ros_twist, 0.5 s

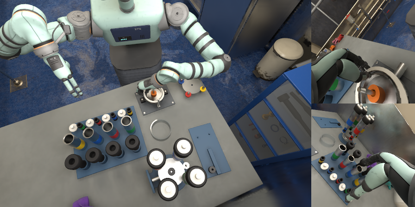R 500 -199 1081, -1 1 -100, 94 34 0, 81, tips 13 -10 103, 20 89 104, 6 90 105. L 444 28 855, -1 -11 -99, -1 99 -11, 3, tips 13 -31 105, 21 -46 106, 6 -47 105. Base. Camera 845 50 1578, -42 3 -91, 12 99 -2

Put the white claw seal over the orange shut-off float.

right_twist: {linear: {x: 0.064, y: 0.113, z: -0.061}, angular: {x: -0.01, y: -0.01, z: 0.02}}
right_gripper: {position: 0.059}
right_thumb: {thumb_x: 0.000, thumb_y: 0.024, thumb_z: 0.002}
right_index: {index_x: 0.000, index_y: -0.036, index_z: 0.002}
right_middle: {middle_x: 0.000, middle_y: -0.031, middle_z: 0.000}
left_twist: {linear: {x: 0.001, y: 0.000, z: 0.007}, angular: {x: 0.00, y: 0.00, z: 0.00}}
left_gripper: {position: 0.005}
left_thumb: {thumb_x: -0.007, thumb_y: 0.038, thumb_z: 0.014}
left_index: {index_x: 0.005, index_y: -0.020, index_z: 0.007}
left_middle: {middle_x: 0.002, middle_y: -0.017, middle_z: 0.008}
cmd_vel: {linear: {x: 0.000, y: 0.000}, angular: {z: 0.000}}
